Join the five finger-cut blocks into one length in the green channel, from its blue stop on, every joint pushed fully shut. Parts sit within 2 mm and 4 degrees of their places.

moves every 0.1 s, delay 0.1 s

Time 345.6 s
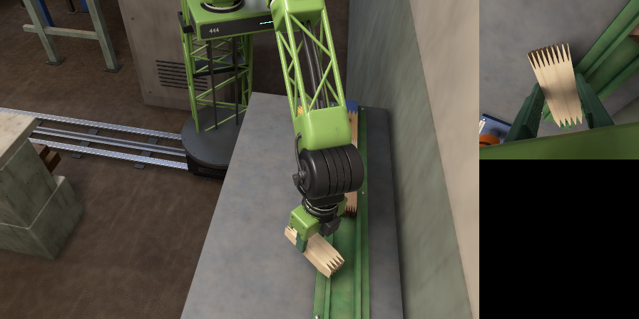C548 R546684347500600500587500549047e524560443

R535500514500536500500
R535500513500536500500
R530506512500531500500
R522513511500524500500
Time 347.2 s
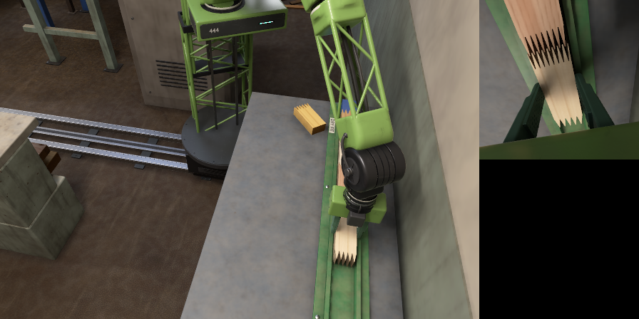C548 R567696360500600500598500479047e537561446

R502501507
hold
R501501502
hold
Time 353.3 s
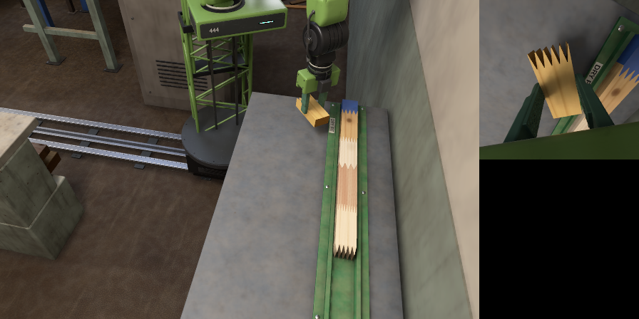C548 R558685453500600500592500538047e541512486

R500498442500508500500
R500500441500509500500
R500500439499509500500
R500500440499508500500
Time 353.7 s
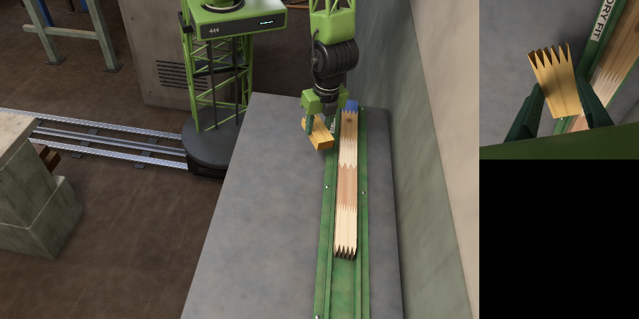C548 R559684427500600501597500526047e537519477

R500500440499508500500
R500501440499508500500
R500500440499508500500
R500500440499508500500
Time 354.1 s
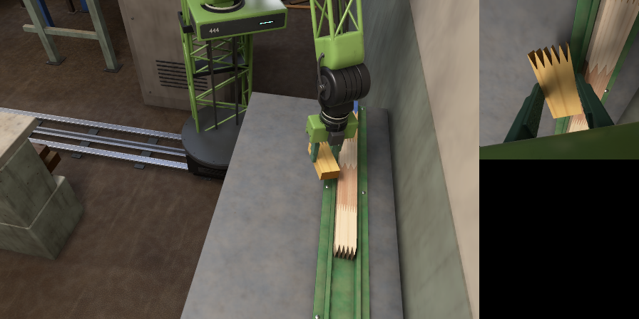C548 R559684401500600501599500514047e534529466

R500501440499509500500
R500500440499509500500
R500500440499508499500
R500501441499508499500
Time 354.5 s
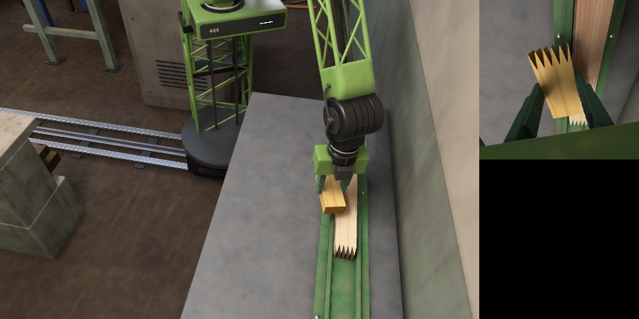C548 R559684374500600500600500501047e532543455

R500501440499508500500
R501501440500508500500
R501501441499508500500
R500501444499508500500
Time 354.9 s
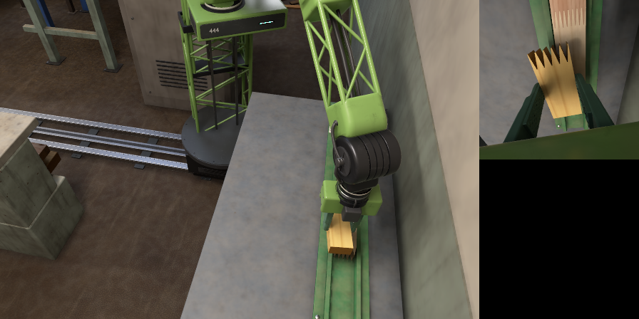C548 R560684348500600501599500489047e531563443

R500501448499507500500
R500508458499506500500
R501516470499504500500
R502518485499502500500
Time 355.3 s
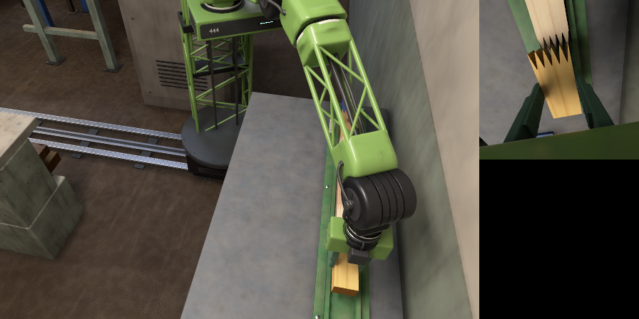C548 R560687329500600500598500479047e531586434

R502516496
R501509501
hold
hold
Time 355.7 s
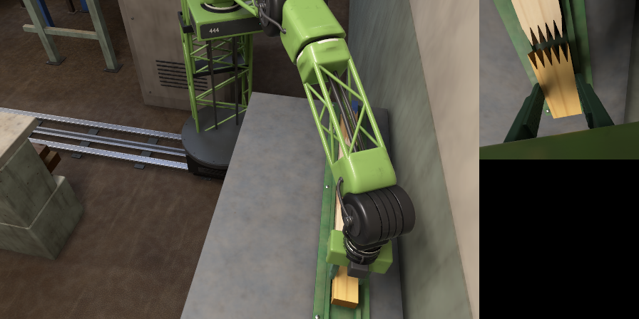C548 R560692328500600500598500479047e531589433

hold
R501503501
R501507502
R501510504
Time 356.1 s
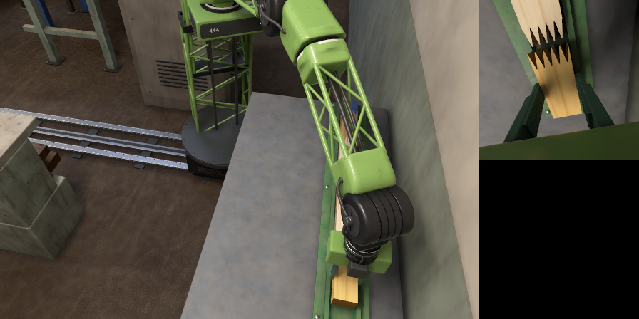C548 R560693329500600500598500479047e531590433

R501510506
R502506509
R503502512
R502500511
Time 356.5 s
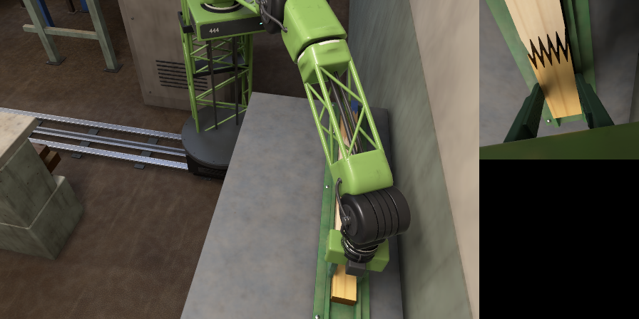C548 R561696333500600500598500479047e532586434

R502500508
hold
hold
hold
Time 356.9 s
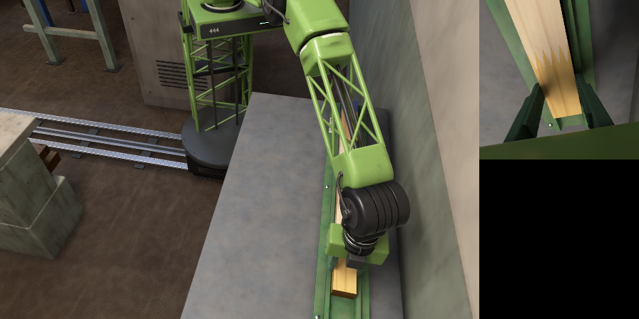C548 R562696335500600500598500479047e532584435

R499501500500500500523
hold
R500500500
hold
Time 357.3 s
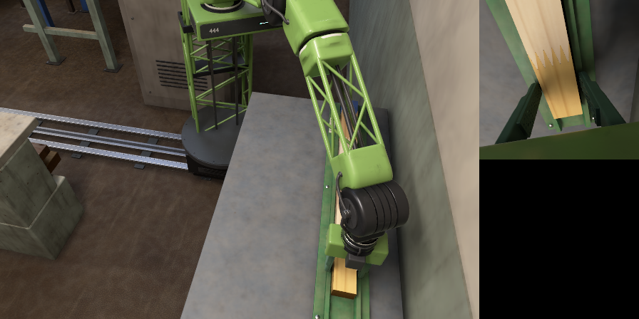C548 R561696335500600500598500479070e532584435

hold
hold
R500496500
R500489500
R499478501
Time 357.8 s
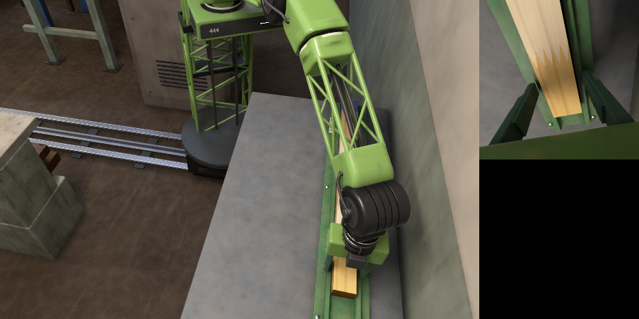C548 R561694335500600500598500479070e532582436

R497467502
R486464507
R469467515
R456472522
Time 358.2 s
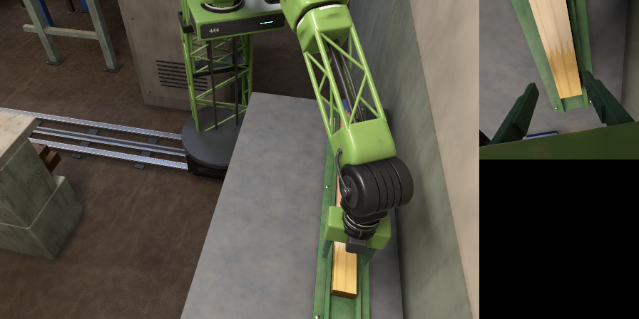C548 R555680338500600499598500479070e527568440

R451477525
R454482524
R460485521501500500500
R469488516
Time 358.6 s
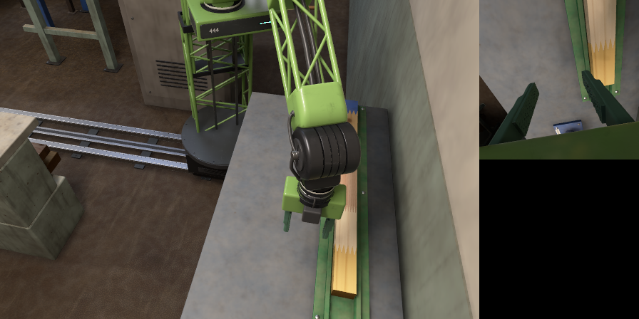C548 R535671348500600499598500479070e515550447

R477492511
R487495507
hold
R499500500
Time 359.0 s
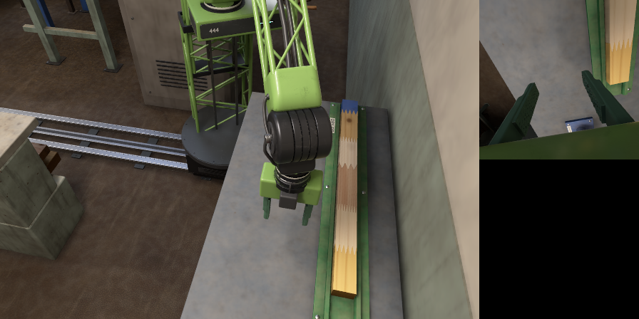C548 R528669352500600500598500479070e511545449

hold
R500500500
hold
hold
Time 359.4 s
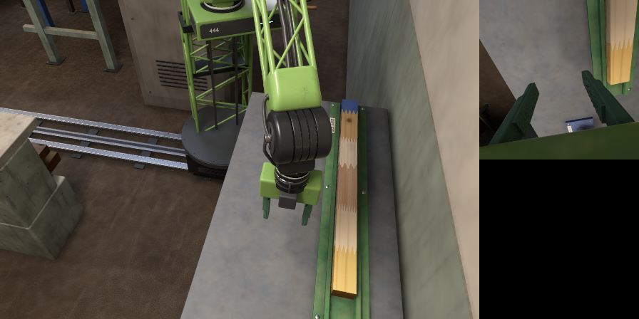C548 R528669351500600500598500479070e511545449

hold
hold
hold
hold
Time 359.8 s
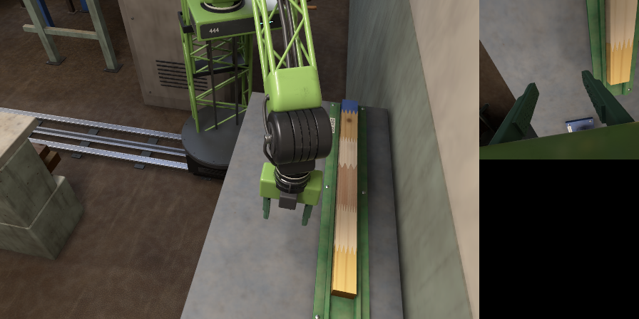C548 R528669351500600500598500479070e511545449

hold
hold
hold
hold
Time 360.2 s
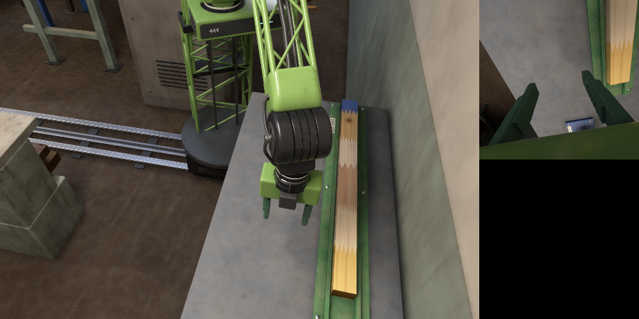C548 R528669351500600500598500479070e511545449

done
